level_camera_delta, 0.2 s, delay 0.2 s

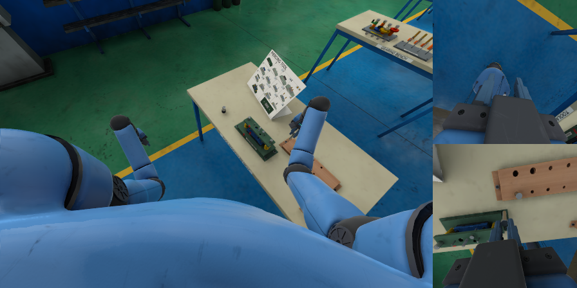R 433 683 429, 0 100 -1, 59 -1 -81, 15. L -413 731 371, 0 100 0, 65 0 76, 44. Base. Camera 875, 0 88 47, 100 0 0

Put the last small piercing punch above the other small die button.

R401482537501503501495 L500500500500500500500 B500500500
